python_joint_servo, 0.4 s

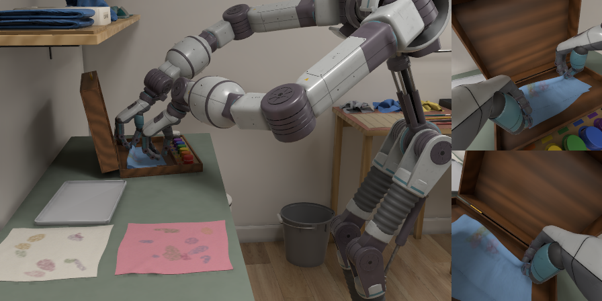R joints 103 41 -113 78 60 -31 48, 872 -243 33, 0 0 -100, 98 20 0, 0, tips 22 52 151, 29 71 154, 6 68 153. L joints 76 26 -73 92 36 -66 79, 759 -65 52, -10 -32 -94, -99 -10 13, 4, tips 22 -46 153, 30 -70 155, 6 -70 154. Torso joints 497. Base. Camera 712 1601 553, -10 -95 -29, -99 11 0
right.servo_j([1.805, 0.711, -1.968, 1.354, 1.042, -0.548, 0.841])
right.gripper.move(0.000)
right.move_thumb(0.022, 0.052, 0.151)
right.move_index(0.029, 0.071, 0.154)
right.move_middle(0.006, 0.068, 0.153)
left.servo_j([1.329, 0.451, -1.282, 1.611, 0.630, -1.152, 1.381])
left.gripper.move(0.004)
left.move_thumb(0.022, -0.046, 0.153)
left.move_index(0.030, -0.070, 0.155)
left.move_middle(0.006, -0.070, 0.154)
torso.move(0.497)
base.move(0.000, 0.000, 0.000)

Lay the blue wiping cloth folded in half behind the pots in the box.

right.move_thumb(0.024, 0.070, 0.144)
right.move_index(0.029, 0.055, 0.148)
right.move_middle(0.006, 0.063, 0.151)
left.servo_j([1.348, 0.469, -1.261, 1.576, 0.678, -1.134, 1.324])
left.gripper.move(0.005)
left.move_middle(0.006, -0.071, 0.155)
